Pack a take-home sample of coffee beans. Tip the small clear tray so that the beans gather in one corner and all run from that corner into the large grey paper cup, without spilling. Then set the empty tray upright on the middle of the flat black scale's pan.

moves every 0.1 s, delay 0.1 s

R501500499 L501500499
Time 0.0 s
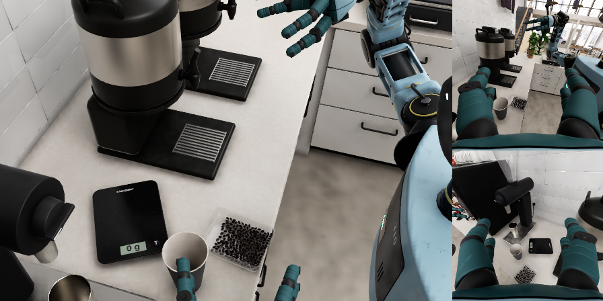C549 R523608421410529469469508595112t519434631i519566631m481566631r481434631e593657474 L507632318514507599598488487112t519566631i519434631m481434631r481566631e528698257

Rt500498499i500503499m500503499r500497499
Rt500490495i500511495m500511495r500489495
R502499500t500480489i500520489m500520489r500480489
Rt500476484i500524484m500524484r500476484 L502499500
Rt500482487i500519486m500519486r500481486
hold
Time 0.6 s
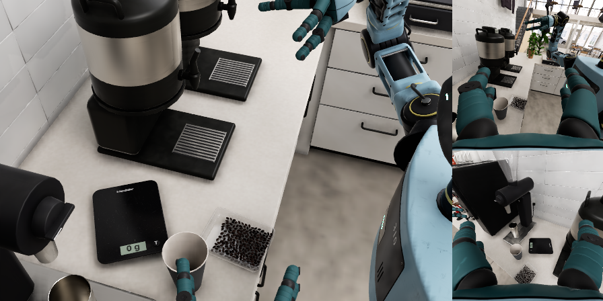C549 R523608421410529468469508595112t519412618i519586620m481586620r481414620e593657474 L507632318514507599598488487112t519566631i519434631m481434631r481566631e528698257

hold
Rt500499499
R501500499t500501501i500500499m500500499r500500499
R498504499500501498500t500513508i500487508m500487508r500513508
R493509498501502495500t500505504i500492507m500492507r500508507
R487517497501503491500t500503502i500495503m500495503r500505503
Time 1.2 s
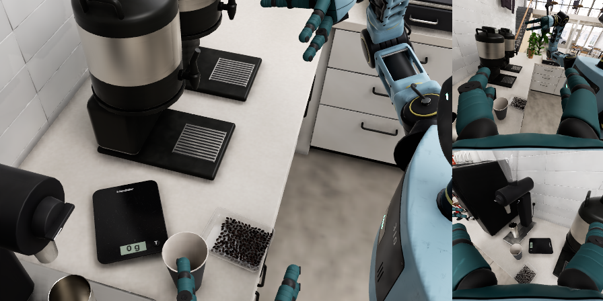C549 R523609421410530469470508595112t519409616i519590616m481590616r481410616e593656474 L507632318514507599598488487112t519566631i519434631m481434631r481566631e528698257

R482525496502504488500t500504502i500496502m500496502r500504502
R479533495502506485500t500504502i500498501m500498501r500502501
R477540493502507482500t500504502i500497501m500497501r500503501
R477545491502508481500t500505503i500491505m500491505r500509505
R478549490503508481500t500516508i500473511m500473511r500527511
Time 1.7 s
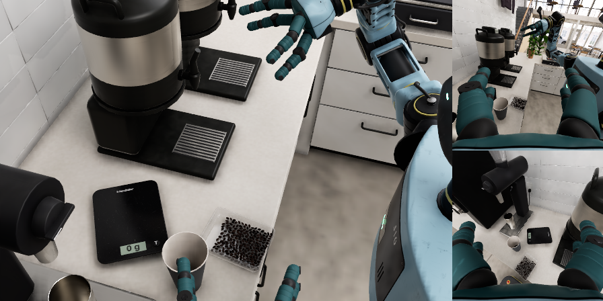C549 R515620420415546475478511597112t519417621i519583621m481583621r481417621e589654474 L507632318514507599598488487112t519566631i519434631m481434631r481566631e528698257

R480552489503509481500t500507504i500491505m500491505r500509505
R482554488503509481500t500496498i500507496m500507496r500493496
R485556487503510482500
R487558486503510483500t500494496
R490560486503510484500
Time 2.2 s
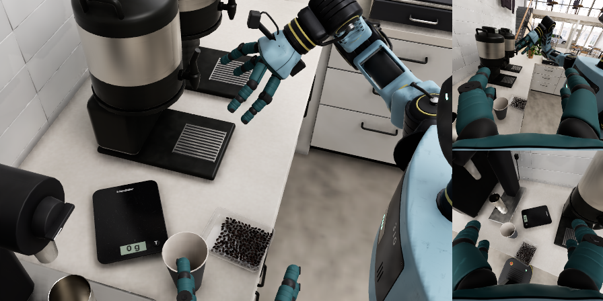C549 R506643416428569488494511599112t519421623i519577624m481577624r481423624e577655471 L507632318514507599598488487112t519566631i519434631m481434631r481566631e528698257

R492561485502509485500
R495562485502509486500
R498563485502509487500
R501563486502509489500
R503564486501510490500
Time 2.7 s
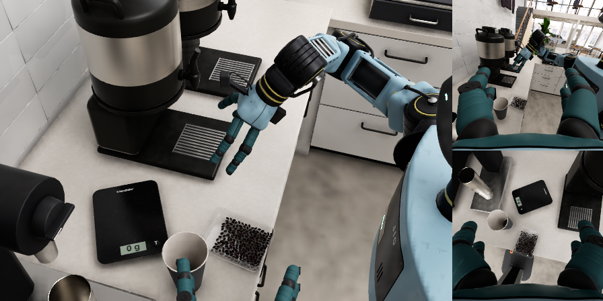C549 R503669410444583499510507599112t519419621i519581622m481581622r481419622e568661467 L507632318514507599598488487112t519566631i519434631m481434631r481566631e528698257

R506564486501509491500
R509564486501509491500
R512564486500509492500
R515564487500509493500
R518562488500509494500
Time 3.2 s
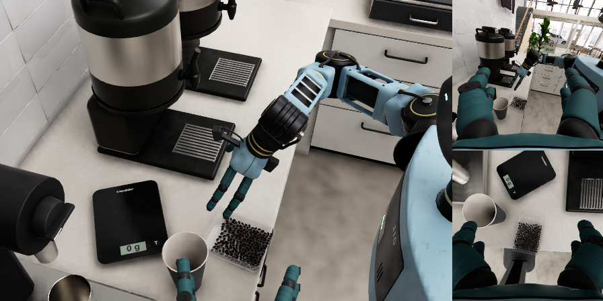C549 R505697404457590508524503597112t519419621i519581622m481581622r481419622e565671463 L507632318514507599598488487112t519566631i519434631m481434631r481566631e528698257

R520559490500509495500
R520553492500508496500
R520547493500507496500
R519539495500506497500
R518532496500505497500
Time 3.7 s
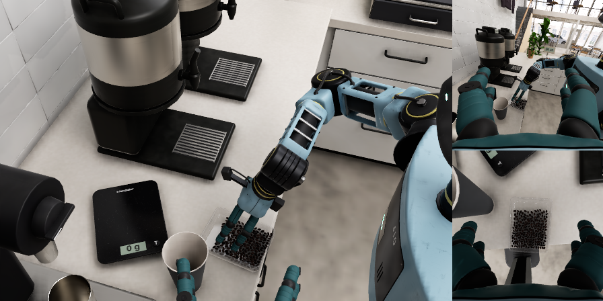C549 R512722400465593513536501593112t519419621i519581622m481581622r481419622e567681460 L507632318514507599598488487112t519566631i519434631m481434631r481566631e528698257

R513522498
R508511499
hold
hold
R501500500
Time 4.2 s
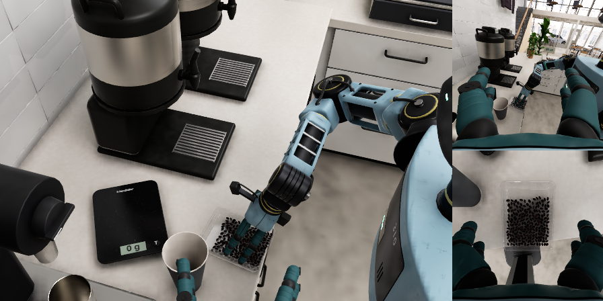C549 R517731399469594514541500591112t519419621i519581622m481581622r481419622e569685459 L507632318514507599598488487112t519566631i519434631m481434631r481566631e528698257

hold
R501502500
R503512500499501500500
R504524500
R504533501
R503536501
R502533501
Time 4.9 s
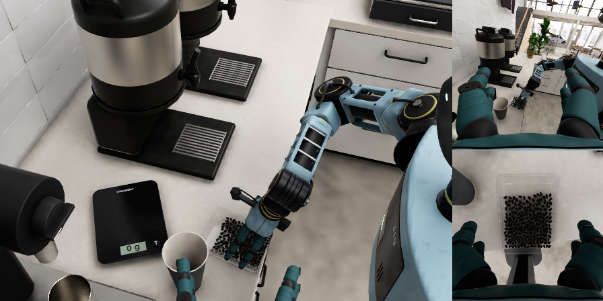C549 R517737399469594514541500591112t519419621i519581622m481581622r481419622e571687458 L507632318514507599598488487112t519566631i519434631m481434631r481566631e528698257

R501526500
R501516500
hold
hold
hold
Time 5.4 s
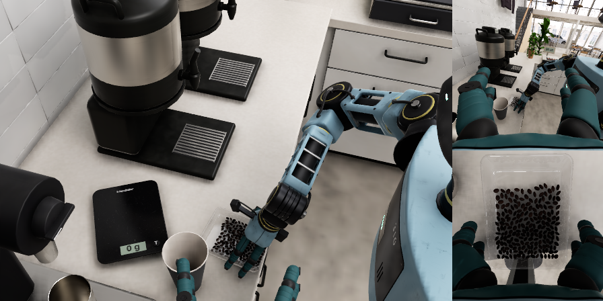C549 R517747399469594514541500591112t519419621i519581622m481581622r481419622e572690457 L507632318514507599598488487112t519566631i519434631m481434631r481566631e528698257

hold
hold
hold
R502499501
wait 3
Rt500507505i500493505m500493505r500507505
Rt500512508i500488508m500488508r500512508
Ri500488508m500488508r500512508
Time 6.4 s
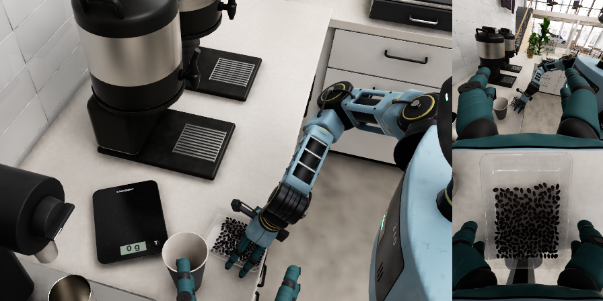C549 R518747399469594514541500591112t519420622i519580623m481580623r481420623e573689458 L507632318514507599598488487112t519566631i519434631m481434631r481566631e528698257

Rt500511506i500487506m500496502r500499500
Rt500511503i500487503m500500499
Rt500501500i500496501m500492503r500510504
Rt500505502i500489504m500483507r500520508
R501500500t500511504i500480506m500475509r500527509
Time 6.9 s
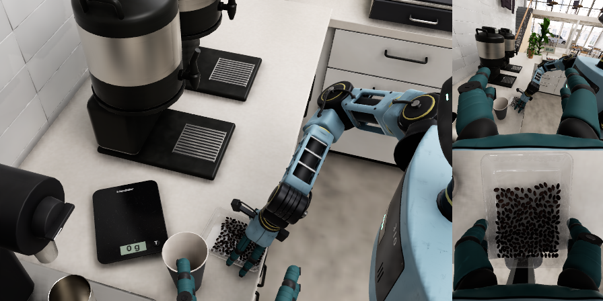C549 R518747399469594514541501591112t519431629i519568629m481575626r481424626e573689458 L507632318514507599598488487112t519566631i519434631m481434631r481566631e528698257

R501499500t500513505i500477507m500474509r500527509
R500493499t500513504i500478506m500476508r500526508
R500486499
R498476498
R496470499
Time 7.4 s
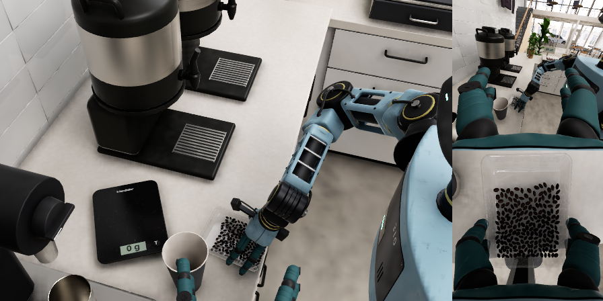C549 R518745399469594514541500591112t519432629i519567630m481572627r481427627e572689458 L507632318514507599598488487112t519566631i519434631m481434631r481566631e528698257

R493463503500499501500
R490458509501498501500
R488453515501497501500
R485449517500496500500
R482444510499495500500
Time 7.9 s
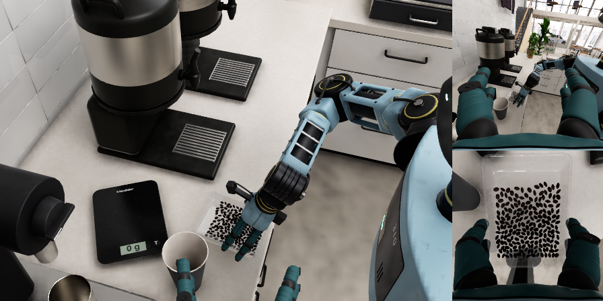C549 R514730401468594514540500592112t519432629i519567630m481572627r481427627e569684460 L507632318514507599598488487112t519566631i519434631m481434631r481566631e528698257

R480441498497495499500
R481445478494497497500
R483452462490499496500e459482479
R486462449488500495500e457478475
R489469442486501494500e459478472
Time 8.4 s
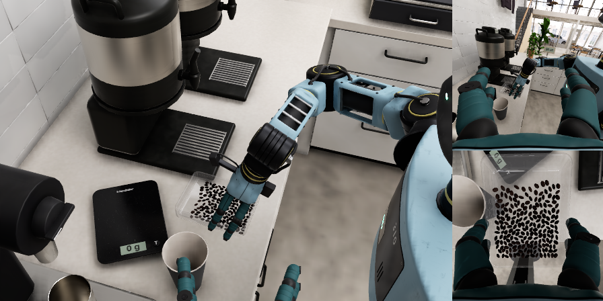C549 R507709400469595507535504594112t519432629i519567630m481572627r481427627e560675458 L507632318514507599598488487112t519566631i519434631m481434631r481566631e528698257

R493475438486502494500e462486467
R495479437485502494500
R496484440486502495500
R497488444487502496500
R498493451489502497500
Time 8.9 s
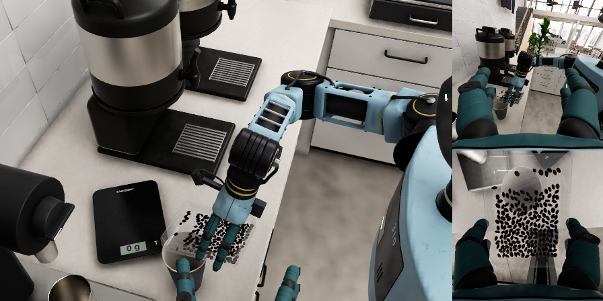C549 R502697372479597488538520590112t519432629i519567630m481572627r481427627e544670444 L507632318514507599598488487112t519566631i519434631m481434631r481566631e528698257

R499497458491502497500
R501501467
R502503475496501499500
R502503485
hold
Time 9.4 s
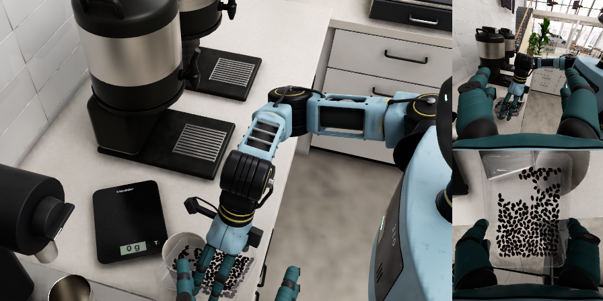C549 R502695354483596478541528587112t519432629i519567630m481572627r481427627e538670433 L507632318514507599598488487112t519566631i519434631m481434631r481566631e528698257

hold
hold
hold
hold
hold
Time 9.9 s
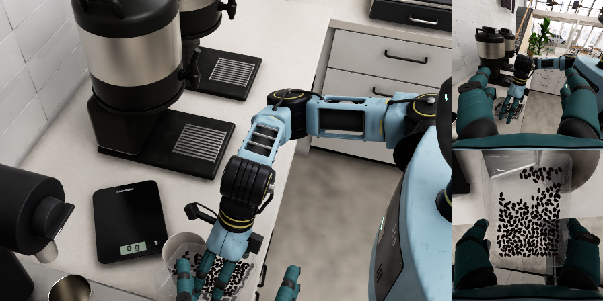C549 R502696352483596476541529586112t519432629i519567630m481572627r481427627e537671432 L507632318514507599598488487112t519566631i519434631m481434631r481566631e528698257

R502499501499500500500
R501497503496500499500
R499495505491501497500
R498494508487502496500
R497493510484502495500
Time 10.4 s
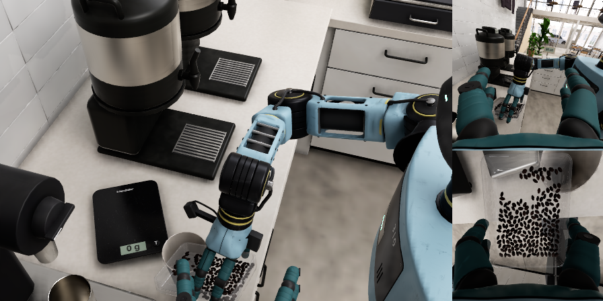C549 R501695353484595473542532585112t519432629i519567630m481572627r481427627e538672433 L507632318514507599598488487112t519566631i519434631m481434631r481566631e528698257

R497493512483502495500
R496493513483503494500
R496494513483503494500
R496495512484502495500
R497496511486501496500
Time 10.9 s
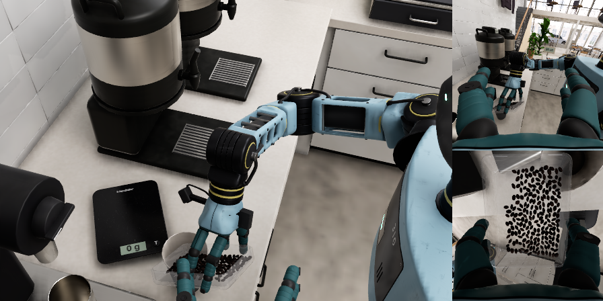C549 R500693356489588453547546575112t519432629i519567630m481572627r481427627e544678440 L507632318514507599598488487112t519566631i519434631m481434631r481566631e528698257

R497496510489501496500
R498497508491501497500
R499498506492501497500
R499498505493501498500
R499498505494501498500
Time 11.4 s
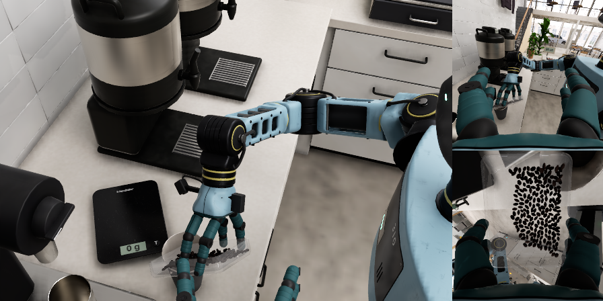C549 R498691360494578437552556564112t519432629i519567630m481572627r481427627e549682444 L507632318514507599598488487112t519566631i519434631m481434631r481566631e528698257

R500498505495501498500
R500498505495501498500
R500498505494500499500
R500498505494500499500
R500498505494500499500
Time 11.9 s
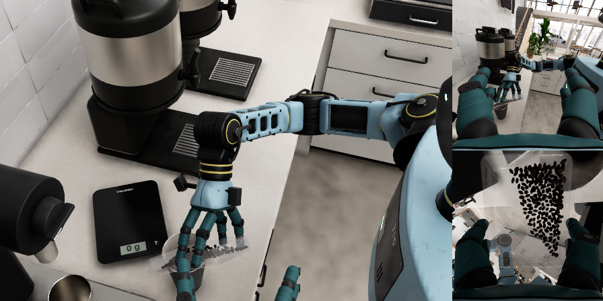C549 R497690362496573431555559559112t519432629i519567630m481572627r481427627e551684445 L507632318514507599598488487112t519566631i519434631m481434631r481566631e528698257

R499498506495501498500
R499498506495501498500
R499498506495501498500
R500498505494501498500i500480506r500526508
R500498505494500498500
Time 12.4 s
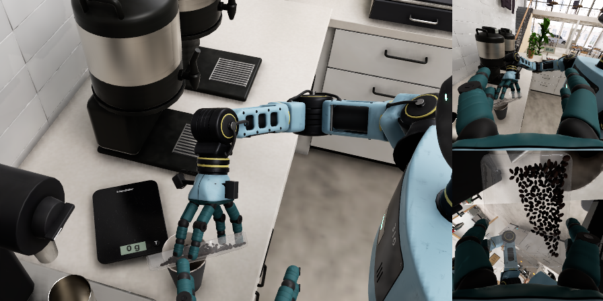C549 R496690364497567426557562554112t519432629i519567630m481572627r481427627e554686446 L507632318514507599598488487112t519566631i519434631m481434631r481566631e528698257

R500498505494500499500
R500498505495500499500
R500498505495501499500
R500498505495501498500
R500498506494501498500
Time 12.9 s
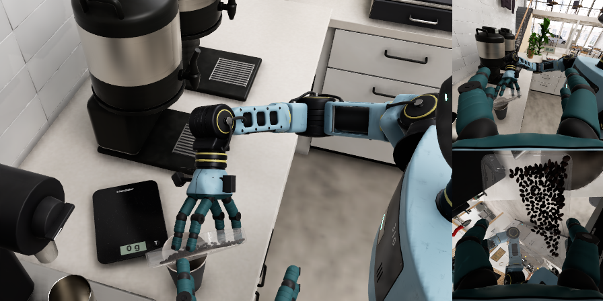C549 R496689365498561421558565549112t519432629i519568630m481573627r481427627e556687447 L507632318514507599598488487112t519566631i519434631m481434631r481566631e528698257

R499498506494500498500
R500498506494500498500
R500498506494501498500
R500498506494501499500
R499498506494501499500
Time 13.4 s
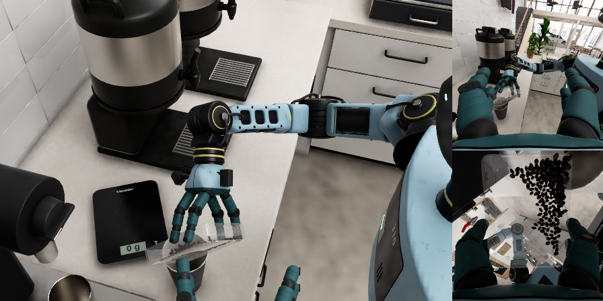C549 R495688367499554416561567542112t519432629i519568630m481573627r481427627e558689447 L507632318514507599598488487112t519566631i519434631m481434631r481566631e528698257

R499499506493501498500
R499499506493500498500
R499499507493501498500
R500499507493501498500
R500499507493501498500
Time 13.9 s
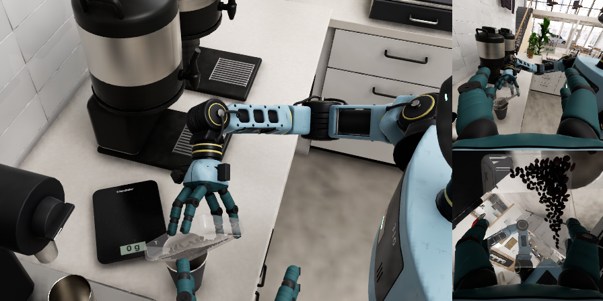C549 R494687370499545411563569535112t519432629i519568630m481573627r481427627e560691447 L507632318514507599598488487112t519566631i519434631m481434631r481566631e528698257

R500498507493500498500
R499499507493500498500
R499499507492500498500
R499499507492501498500
R499499507492501498500
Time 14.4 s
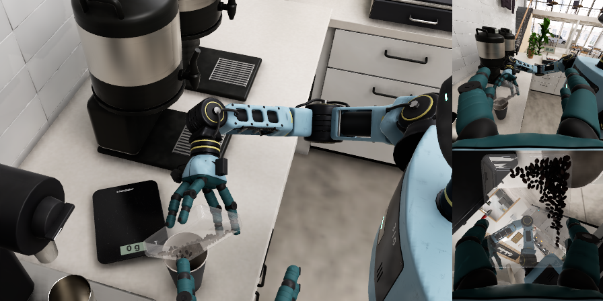C549 R493687373500536407566570527112t519432629i519568630m481573627r481427627e562693447 L507632318514507599598488487112t519566631i519434631m481434631r481566631e528698257

R500499507493501498500
R500499507493501498500
R500499508493501498500
R499499508493501498500
R499500507493500498500
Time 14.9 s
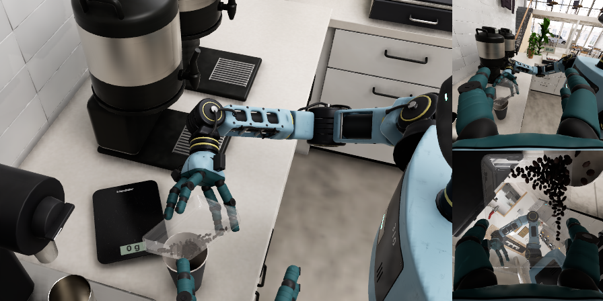C549 R492687375499526403568571518112t519432629i519568630m481573627r481427627e564696446 L507632318514507599598488487112t519566631i519434631m481434631r481566631e528698257

R499500507493500498500
R500500507493501499500
R500500508492501499500
R500501508492501498500
R500501508492501498500
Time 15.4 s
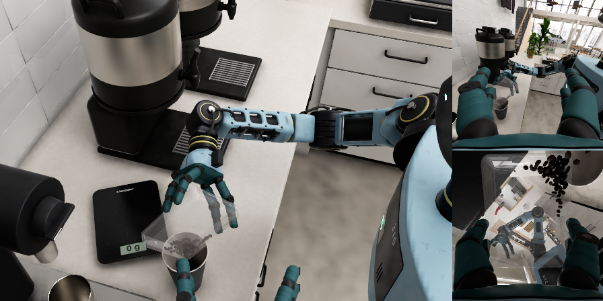C549 R491687378499515401570570510112t519432629i519568630m481573627r481427627e565698445 L507632318514507599598488487112t519566631i519434631m481434631r481566631e528698257

R499502509491501498500
R499502509490501498500
R499502511488501497500
R499502512487501497500
R499503514485501496500
